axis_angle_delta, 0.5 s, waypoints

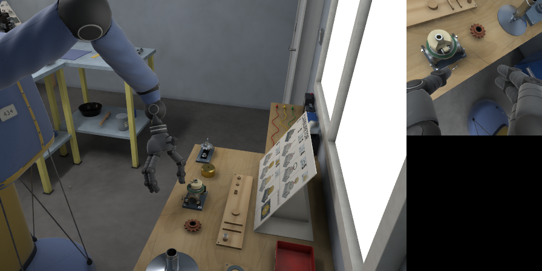R 707 -46 79, 26 -46 -85, -63 -75 21, 100, tips 0 -62 176, 15 60 178, -15 60 178. Base. Camera 943 -959 810, -11 86 -50, 99 14 2

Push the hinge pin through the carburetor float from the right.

position: -1.6 0.0 -0.7; rotation: -0.50 -0.11 -0.86 16.6; gripper: 10.0; thumb: 0.0 0.0 0.0; index: 0.0 0.0 0.0; middle: 0.0 0.0 0.0
base: 0.0 0.0 0.0
